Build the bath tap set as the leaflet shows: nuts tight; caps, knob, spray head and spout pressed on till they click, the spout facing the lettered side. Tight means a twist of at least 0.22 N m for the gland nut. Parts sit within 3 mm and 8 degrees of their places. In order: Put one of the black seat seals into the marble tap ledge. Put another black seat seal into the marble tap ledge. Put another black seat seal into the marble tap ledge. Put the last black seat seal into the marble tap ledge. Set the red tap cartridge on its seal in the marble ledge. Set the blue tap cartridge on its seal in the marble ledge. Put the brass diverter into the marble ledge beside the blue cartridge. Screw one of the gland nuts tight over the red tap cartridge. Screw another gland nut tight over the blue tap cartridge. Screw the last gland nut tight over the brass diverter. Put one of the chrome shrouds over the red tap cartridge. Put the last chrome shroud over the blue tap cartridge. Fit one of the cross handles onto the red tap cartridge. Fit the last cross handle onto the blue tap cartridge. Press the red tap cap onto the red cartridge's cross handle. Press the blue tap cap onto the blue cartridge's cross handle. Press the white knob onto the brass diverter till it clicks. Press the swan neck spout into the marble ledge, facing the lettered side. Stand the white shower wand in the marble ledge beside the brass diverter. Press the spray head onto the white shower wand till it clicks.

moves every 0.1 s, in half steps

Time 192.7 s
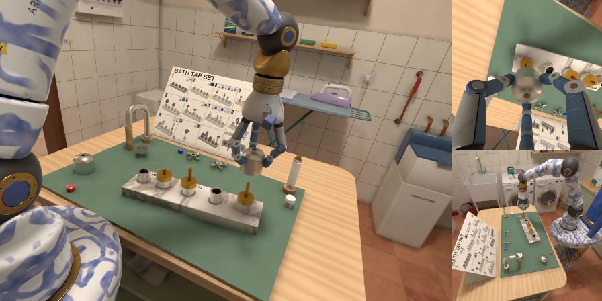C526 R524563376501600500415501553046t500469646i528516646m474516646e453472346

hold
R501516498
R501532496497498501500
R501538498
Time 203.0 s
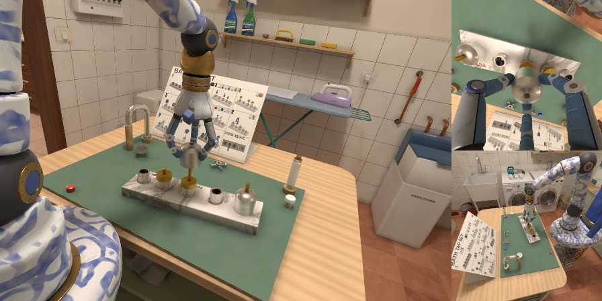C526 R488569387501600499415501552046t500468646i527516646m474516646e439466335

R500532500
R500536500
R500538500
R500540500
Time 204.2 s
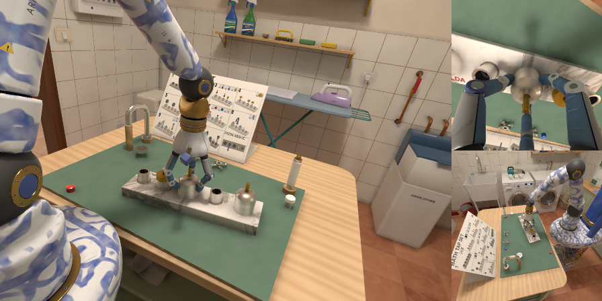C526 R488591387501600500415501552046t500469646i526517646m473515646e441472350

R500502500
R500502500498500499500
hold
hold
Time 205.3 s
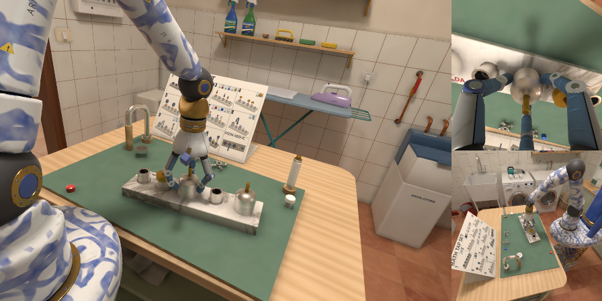C526 R488591387501600499415501552052t500465646i529518646m471517647e441472350

hold
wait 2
Rt500499500i501500500
hold
hold
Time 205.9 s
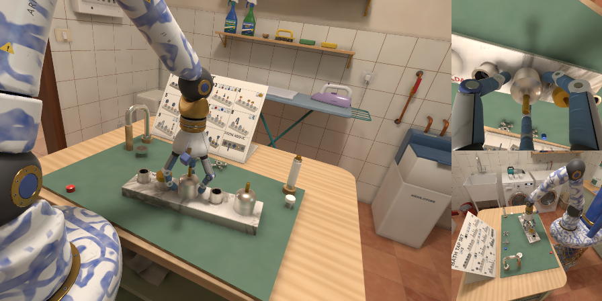C526 R488591387501600499415502552061t500461646i533519646m467519647e441472350

R500476500
R500450500t500502500i498499500m503499500
R503420505t500503499i496497499m505498499
R508408520500504500500t500512498i485491496m515491496
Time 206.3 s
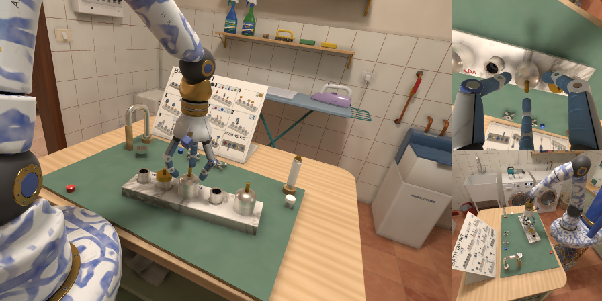C526 R488582387501600499415501552058t500463646i532518646m469518646e440469344

R523440558500510500500t500504500i497498500m503498500e495508522
R538486595499518502500t500503501i498499501m502498501e505540588
R547524619499524502500t500500501m497501502e516562619
R549538619500526500500t500507498i491495497m509495497e526574614
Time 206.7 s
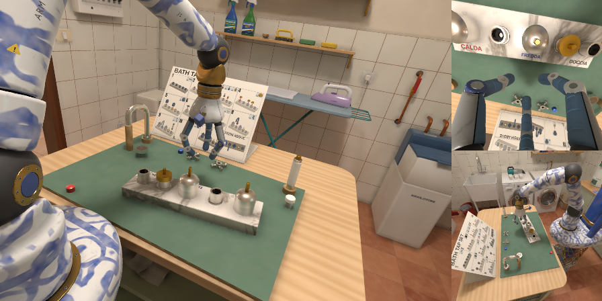C526 R496577407500600498423501564045t500469646i526515646m474515646e441475356

R548542617503528499500t500501500i499500500m501500500e532580603
R548544617503528499500t500504499i495497498m506497498e537588592
R545546612504526499500t500511497i487493495m513492495e542590579
R543546600504520499500t500500501i500500501m501500500e544592565
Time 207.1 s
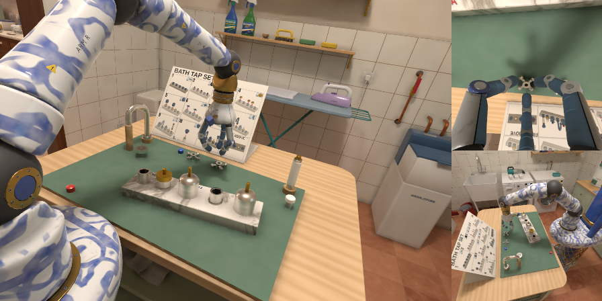C526 R505586430500600498436502577024t500478644i516510643m484509643e448493376

R530544575504514499500t500496502i506503503m494504503
R520540549503508499500m490506504
R511526525
hold
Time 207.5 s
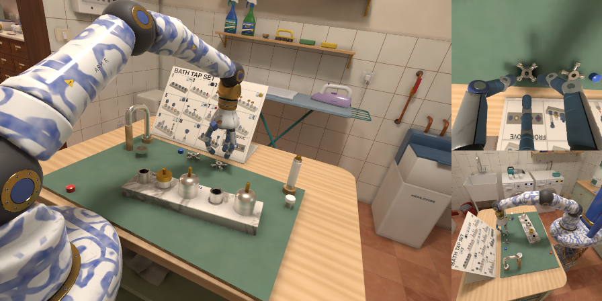C526 R508593439501600498440502580041t500471647i525514647m476514647e454506384

hold
hold
R500524500502506501500
R500548500502510501500
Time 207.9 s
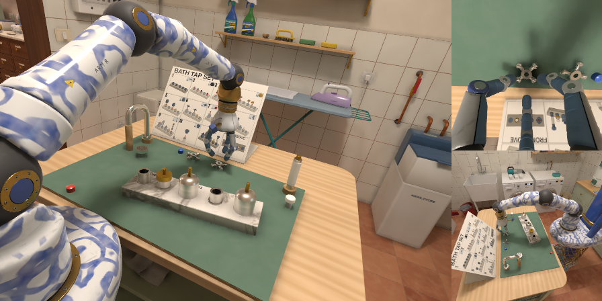C526 R508594439501600499441501581042t500471647i525514647m475514647e454506384

R502556501
R503546499
R501526498
hold
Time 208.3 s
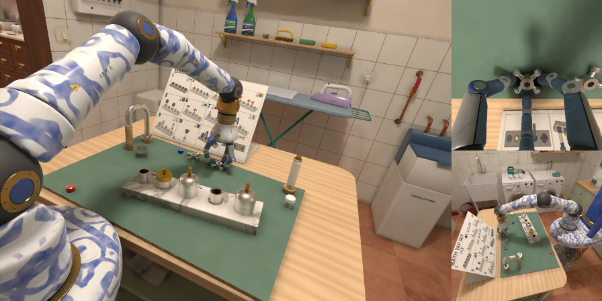C526 R509604439500600500444500583042t500471647i525514647m475514647e455510386

hold
Rt500503500i498499500m502499500
Rt500509500i493496500m507496500
Rt500512500i490494500m510494500
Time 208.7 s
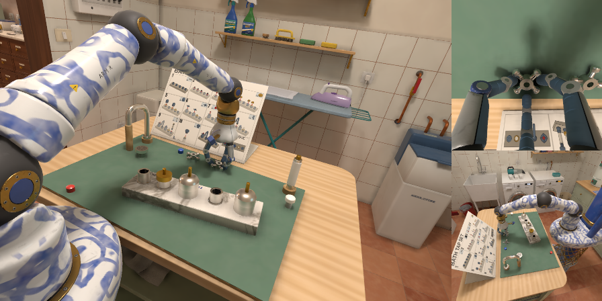C526 R509604439500600500444500583037t500474647i524514647m477513647e455510386

Rt500512500i489494500m510494500
Rt500502499i497498499m503498499
Rt500503497i494497496m504498497
Rt500506496i490494494m507496495
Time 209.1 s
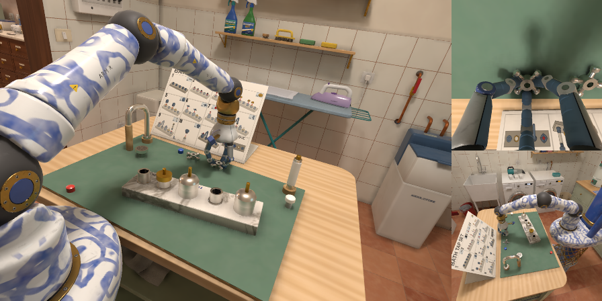C526 R509604439500600500444500583021t500481646i517511646m486508645e455510386

Ri491494495
Rt500508497i492492496m506497497
hold
Rt500508497i493491496
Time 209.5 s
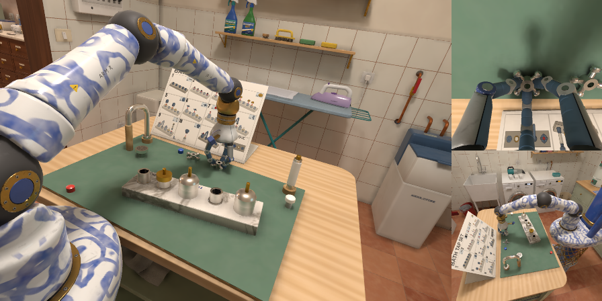C526 R509604439500600500444500583016t500482646i515511646m491506642e455510386

hold
hold
R500488500
R501476498
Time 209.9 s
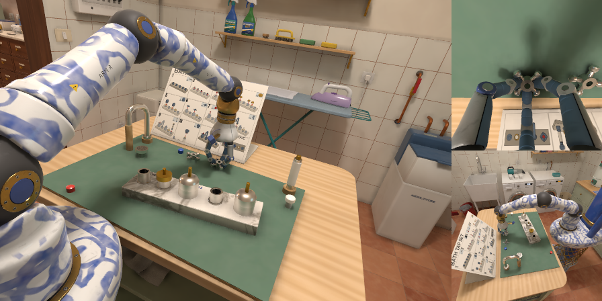C526 R509603439500600500444500583016t500482646i516511646m491506642e455510385

R501462490500496500500i493490496m502498499
R505454478500488500500
R511444453500478500500
R516438425500468500500e493432458
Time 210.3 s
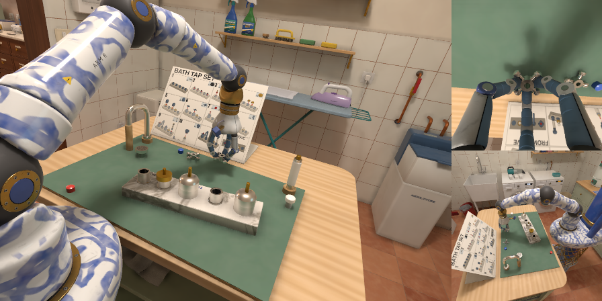C526 R510592432501600500435500576016t500482646i516511646m491505642e454502381

R521438404500458500500e495426446
R522442394499448502500i493490495e502426435
R524444388497444501500
R527444387498442499500
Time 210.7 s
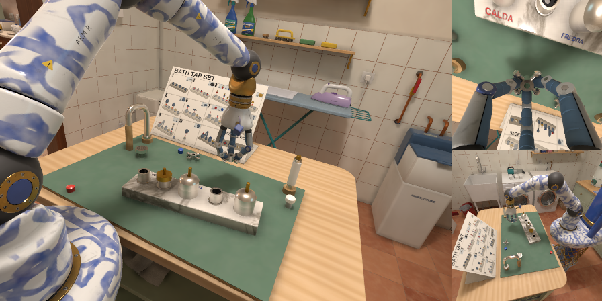C526 R515580411500600501412500547016t500482646i516510646m491505642e454486368

R525444386498442499500
R524446388498444499500
R523450392498452499500
R523458398497462501500i494489495
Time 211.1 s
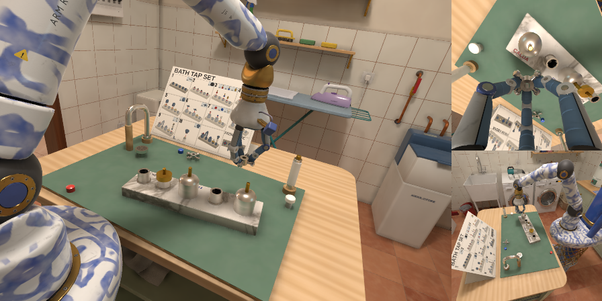C526 R520570388501600501401500512016t500482646i516510646m491505642e455475351

R518476420497474501500
R514494444498484499500
R507502471498492499500
hold
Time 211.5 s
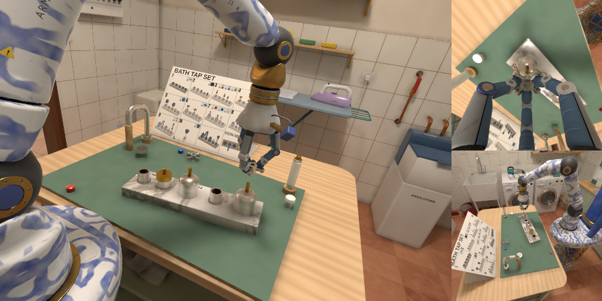C526 R523568378500600501400500501016t500482646i517509646m492505642e456472344

hold
hold
R501516498498502499500
R501530498e504510520
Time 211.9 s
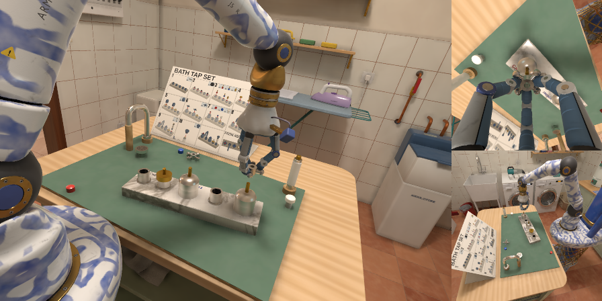C526 R523569378500600500400500502016t500482646i517509646m492505642e456472345

R500536500498502499500
R500532500
R498534499
R500536500
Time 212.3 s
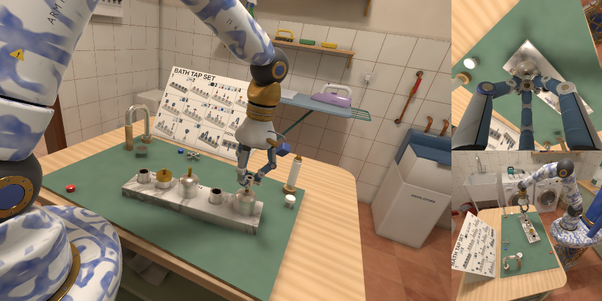C526 R523578378500600499400500503016t500482646i517509646m492505642e458474349

R500534500
R501530498
R501518498500500500500
hold
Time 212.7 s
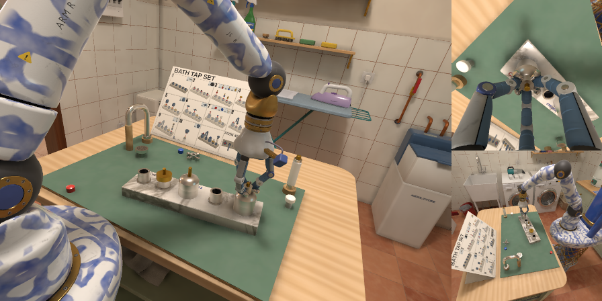C526 R523583378500600499400500503016t500482646i517509646m492505642e460476351

hold
R501502498t500506498i494493497m501500500
Rt500502499i498497499m501500500
Rt500499500i501500500m499500500
R500502500t500499500m499500500
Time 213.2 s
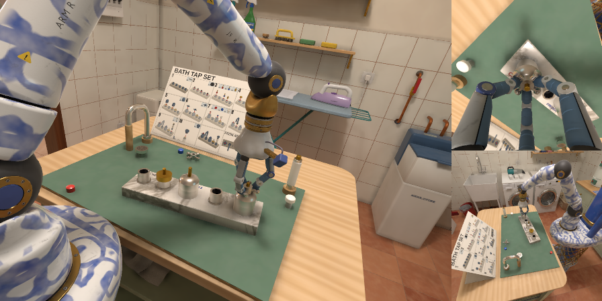C526 R523583378501600499400501503018t500481646i518511646m491505643e460476351

Rt500498500i502500500m498501500
Rt500497500i503500500m497502500
Rt500494500i506502500m493505501
Rt500491500i508504500m489506502
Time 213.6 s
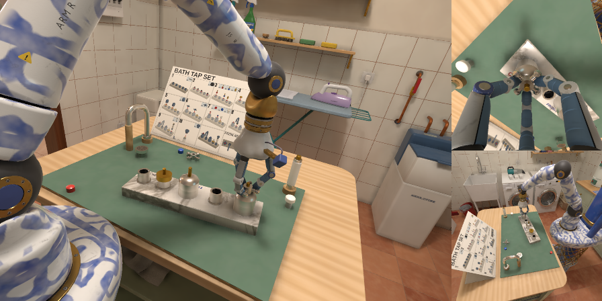C526 R523583378500600499400500503026t500477646i521512646m486508643e460476351

Rt500491500i509504500m490506503
Rt500493501i508504501m492504503
Rt500495501m495503502
R500498500t500499500i501500500
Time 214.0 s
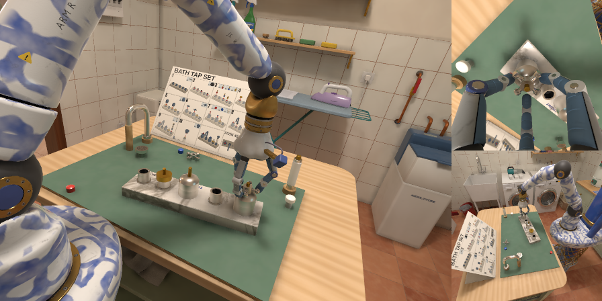C526 R523583378500600499400500503044t500469647i528517647m478513646e460476351

R497498501t500502499i497498499m501499499
Rt500507498i492495498m506497498
R499500504t500510497i488493496m510494496
R499500504m509495497
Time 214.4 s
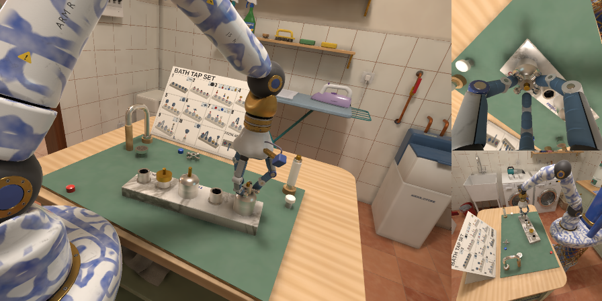C526 R522583378500600499400501503028t500476644i520512644m483509644e459476351

R499500504t500506499i493496498
Rt500495502i506503503m491505503
Rt500493503i508505504
Ri509505503
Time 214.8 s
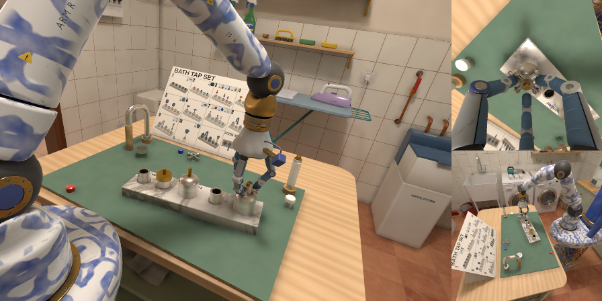C526 R522583379500600499400500503037t500473646i523514646m478512646e459476351

Ri503502501
Rm498501501
Ri499499500
R500496500
R500482500
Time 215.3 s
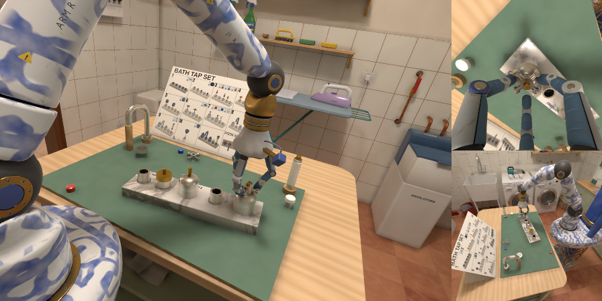C526 R522583379500600499400500503041t500472647i525514647m475514647e459476351

R500462500500502500500m499501500
R498442499500508500500i501500500
R501434498500512500500
R503458497500512500500
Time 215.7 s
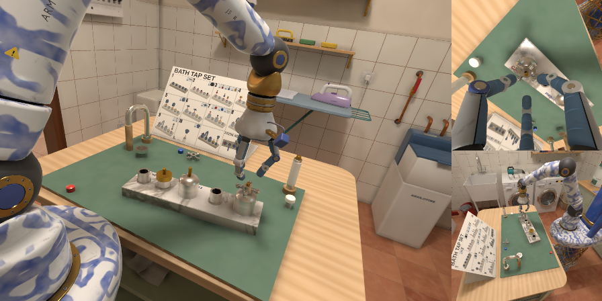C526 R522571378501600499400501509042t500472647i525514647m475515647e456473347

R506490496499510502500
hold
R503502499500502500500
hold
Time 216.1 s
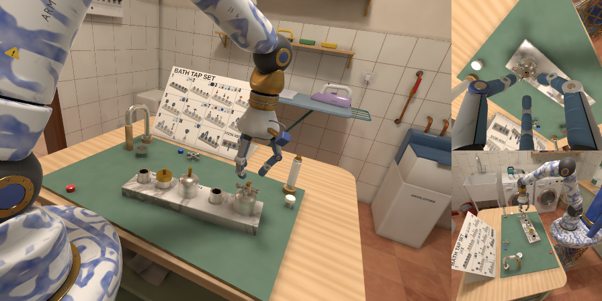C526 R523571378500600499401500512042t500472647i525514647m475515647e456473347

hold
R500526500500490500500
R498550499500480500500
R499556497500484500500
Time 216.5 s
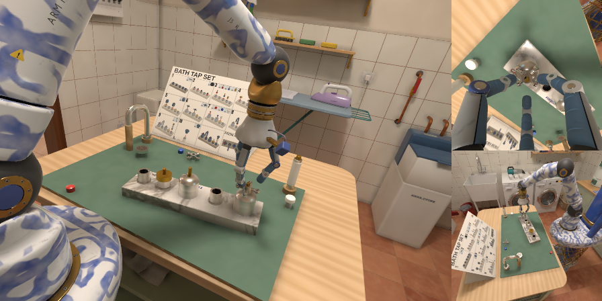C526 R523578378500600499400500504042t500472647i525514647m475515647e458474348

R498546499e510514520
R500528500
hold
hold
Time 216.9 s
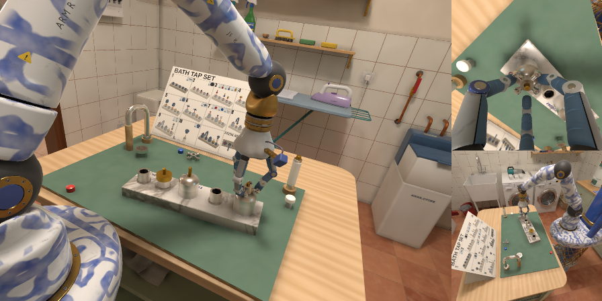C526 R523583378500600499400500503042t500471647i525515647m475515647e459476351

Rt500503500i497498500m503498500
Rt500509500i493495500m508496500
Rt500513500i489493500m511494500
Rt500512500i489493500m511494500
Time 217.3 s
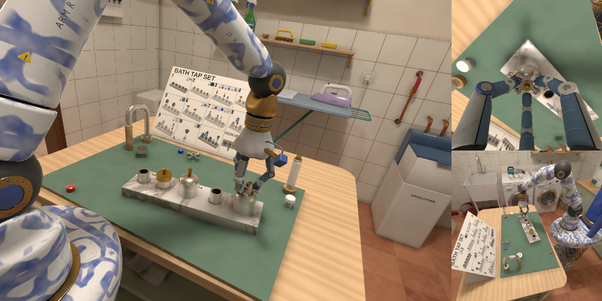C526 R523583378500600499400500503029t500479647i520512647m481512647e459476351

Rt500504499i495496498m505497498
Rt500504497i495496496m504497497
hold
Rt500508498i493494497m504497499
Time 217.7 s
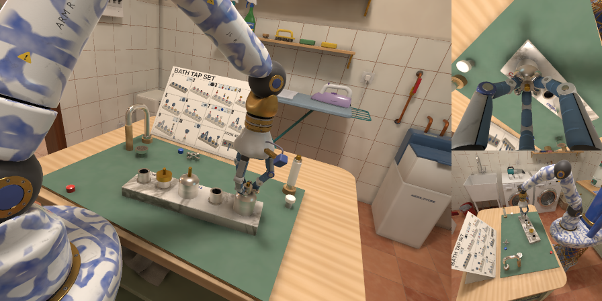C526 R523583378500600499400500503019t500482646i516512646m488507644e459476351

Rt500507498
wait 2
Ri494492497
R500500500500498500500
hold
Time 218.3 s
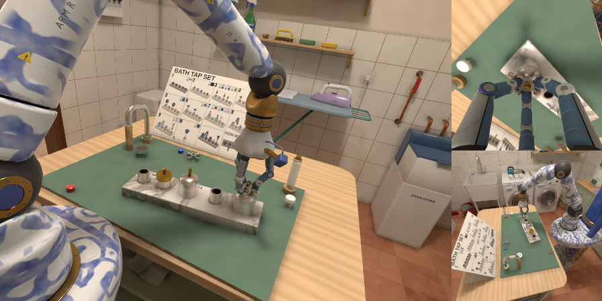C526 R523583378500600499400500503017t500482647i516512647m490505645e459476351

hold
Rt500505499i496494498m501500500
Rt500502499i498498499m501500500
Rt500499500i501500500m499500500
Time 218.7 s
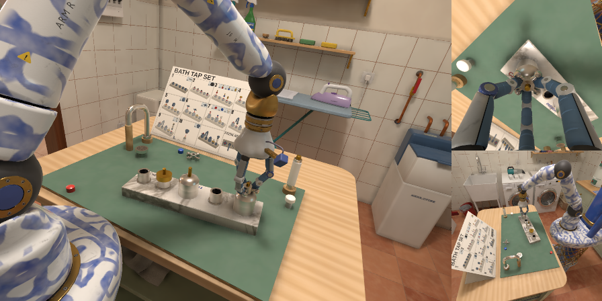C526 R523583378500600499400500502017t500482647i516512647m490506645e460476351

Ri501501500m498501500
Rt500498500i502501500
Rt500497500i502501500m497502500
Rt500494499i505502499m493504500
Rt500491499i508503499m489506501
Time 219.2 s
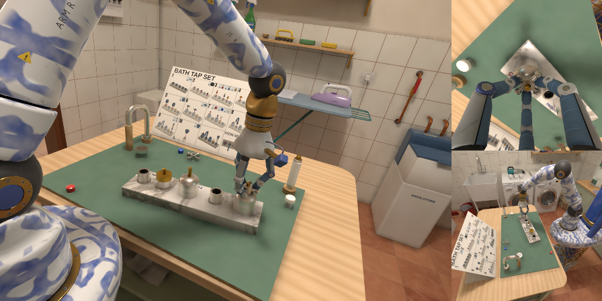C526 R523583378500600499400500502023t500479647i518514647m488507645e460476351

Rt500493500i507502500m490506502
Rt500496500i505500500
Ri503499500
R498498499
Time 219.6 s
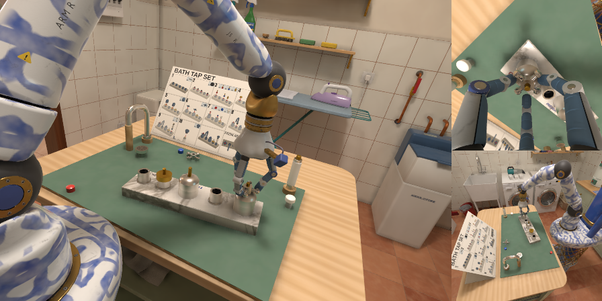C526 R523583378500600499400500502040t500472647i524516647m477513646e460476351

R497498501i502499500m499501500
Ri502499500m499501500
R499500504t500501500
R499500504i500499500
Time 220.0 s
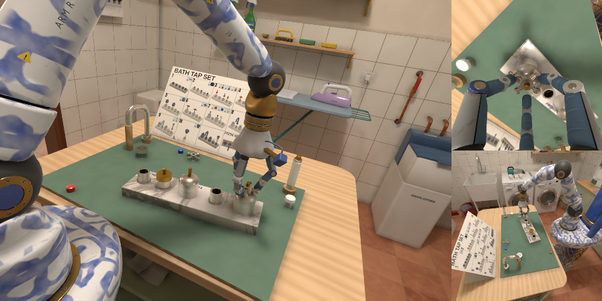C526 R522583378500600499400500502042t500471647i526515647m476514647e459476351

R499500504i499500500
Ri498500500
Ri498500500
hold
hold
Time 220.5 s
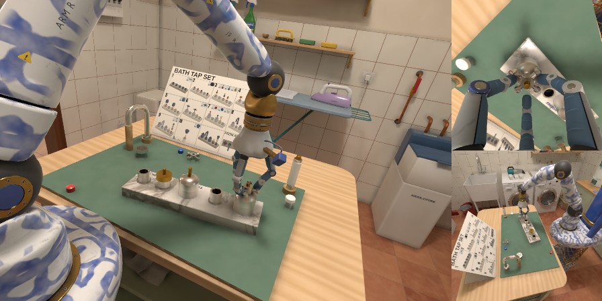C526 R522583379500600499400500502041t500472647i525514647m476514647e459476351

R500476500
R496452505t500499500m499501500
R480448536500504500500i501500500
R464462570500510500500
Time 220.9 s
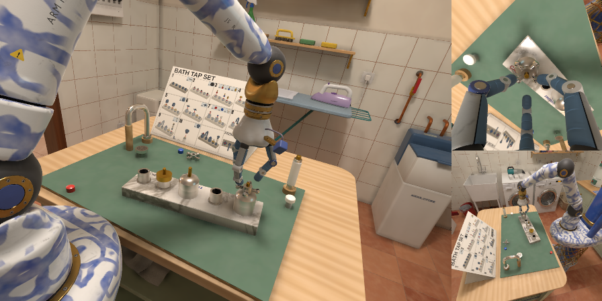C526 R522577380501600499400501502041t500472647i525514647m476514647e456474349

R451490598500514500500
R445512610500516500500
R441526615500518500500e478532562
R441530617502520501500e476538566
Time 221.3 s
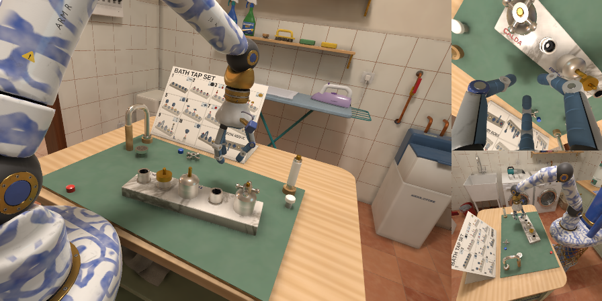C526 R510576403501600499401501514042t500471647i525514647m475515647e452478358

R441530615502520501500e477542564
R443530616502520501500
R443530616502520501500
R441530615502520501500
